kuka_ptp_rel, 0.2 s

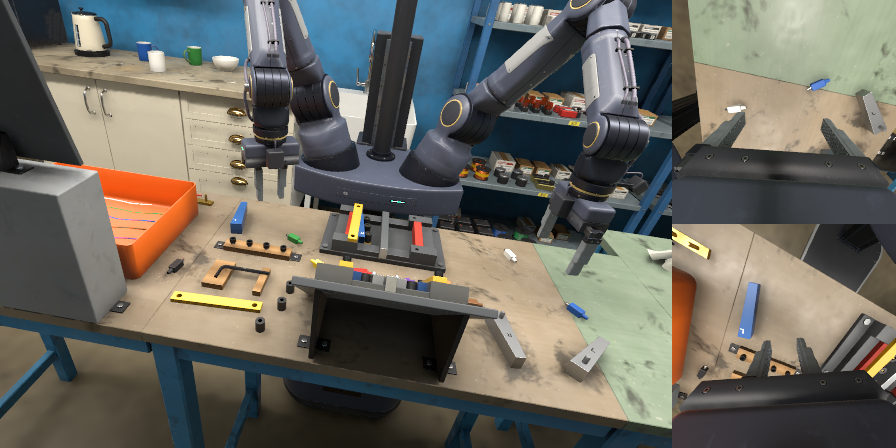R joints 9 17 10 122 -32 46 -7, 363 -232 91, 0 0 -100, -51 86 0, 36. L joints 28 22 14 102 -30 55 -82, 426 357 102, 0 -1 -100, 99 12 0, 110. Torso joints 580. Base. Camera 1085 -26 487, -85 -6 -52, -14 99 10

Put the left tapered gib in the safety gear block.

R: PTP_REL {A1 4.47, A2 -1.45, A3 -4.56, A4 -0.80, A5 1.45, A6 -1.74, A7 3.14}
L: PTP_REL {A1 -0.01, A2 0.05, A3 0.00, A4 -0.05, A5 -0.01, A6 0.03, A7 0.01}
